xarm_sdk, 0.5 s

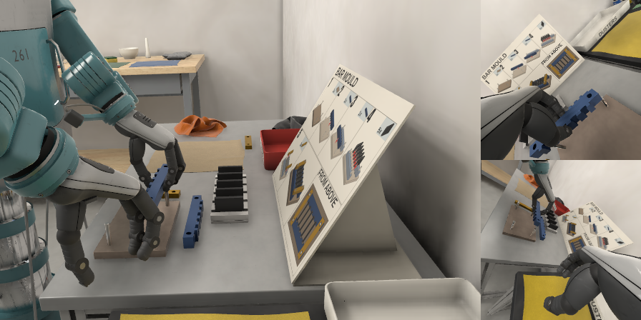R 380 -420 128, 0 0 -100, 65 76 0, 51, tips 15 14 124, 21 80 125, 4 80 125. L 371 -110 86, 0 1 -100, -100 5 0, 13, tips 16 -34 123, 21 -62 125, 4 -62 125. Base. Camera 526 -821 383, 0 94 -34, 100 -1 -3
right.set_servo_cartesian([379.8, -420.5, 127.5, 179.8, -0.1, 139.7])
right.set_gripper_position(447)
right.move_thumb(15.2, 14.1, 124.2)
right.move_index(21.1, 79.6, 125.1)
right.move_middle(4.1, 79.7, 124.9)
left.set_servo_cartesian([371.3, -109.7, 86.4, 179.8, 0.4, -93.1])
left.set_gripper_position(112)
left.move_thumb(15.7, -34.3, 123.2)
left.move_index(20.8, -61.8, 124.9)
left.move_middle(4.2, -62.0, 124.9)
base.move(0.0, 0.0, 0.0)

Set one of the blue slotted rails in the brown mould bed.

right.set_servo_cartesian([379.6, -420.4, 127.6, 179.8, -0.1, 139.7])
right.set_gripper_position(450)
right.move_thumb(14.8, 13.8, 124.0)
right.move_index(21.0, 79.7, 125.1)
right.move_middle(4.2, 79.7, 124.9)
left.set_servo_cartesian([371.7, -127.9, 76.6, 179.8, 0.4, -92.3])
left.set_gripper_position(0)
left.move_thumb(17.7, -56.3, 114.1)
left.move_index(20.2, -46.9, 119.0)
left.move_middle(4.5, -53.9, 121.1)
